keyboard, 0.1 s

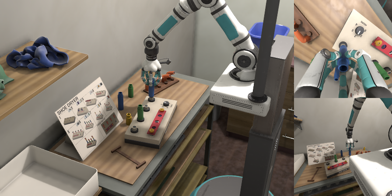R 24 1187 2061, 0 100 0, -65 0 -76, 25, tips 0 -21 147, 21 -7 147, 12 18 146, -11 16 147, -19 -5 146. Base. Camera 1370, 0 53 85, 100 0 0

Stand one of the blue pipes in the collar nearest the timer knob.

> f3 w1 x15 ring 0 -1 0 little 1 0 0
